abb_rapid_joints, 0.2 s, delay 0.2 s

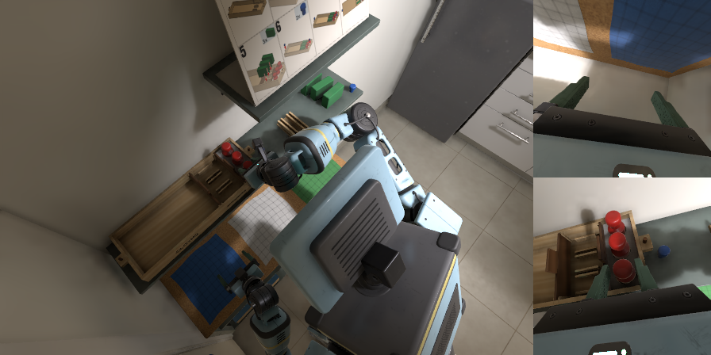R joints 144 27 -86 104 -111 98 85, 577 -117 1144, 70 -15 -70, -21 -98 0, 43. L joints 39 16 -27 135 0 -83 23, 501 140 856, 80 -17 -57, 20 98 -1, 110. Torso joints 368. Base. Camera 253 212 1978, 27 -35 -90, -84 -54 -4
T_ROB_R: MoveAbsJ [144.3,27.1,-85.7,104.1,-110.8,98.0,84.9], vmax, fine, tool0;
T_ROB_R: g_MoveTo 43.0;
T_ROB_L: MoveAbsJ [39.0,16.2,-26.5,135.1,0.3,-83.2,23.0], vmax, fine, tool0;
T_ROB_L: g_MoveTo 110.0;
Set_torso [368.2];
Set_base [0.0,0.0,0.0];

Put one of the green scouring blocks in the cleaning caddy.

T_ROB_R: MoveAbsJ [145.5,26.8,-84.7,104.8,-109.3,99.7,85.6], vmax, fine, tool0;
T_ROB_R: g_MoveTo 44.3;
T_ROB_L: MoveAbsJ [39.0,16.2,-26.5,135.2,0.3,-83.2,23.0], vmax, fine, tool0;
Set_base [-0.1,-0.1,0.0];
